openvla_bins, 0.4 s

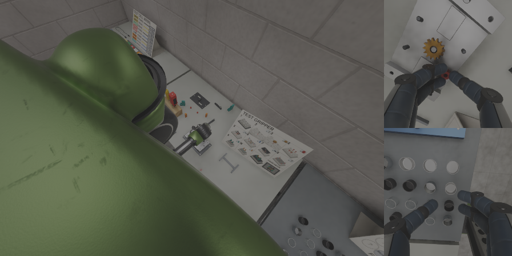R 620 714 484, 0 44 90, -63 70 -34, 30, tips 0 -24 146, 12 23 146, -12 23 146. L 80 67 934, -1 46 89, 32 -84 44, 3, tips 0 10 145, 12 -10 146, -12 -10 146. Base. Camera 930, 0 -43 -90

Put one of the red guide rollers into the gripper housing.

128 128 128 128 128 128 62 128 128 128 128 128 128 128 128 128 128 128 129 128 128 128 0 128 128 128 128 128 128 128 128 128 128 128 128
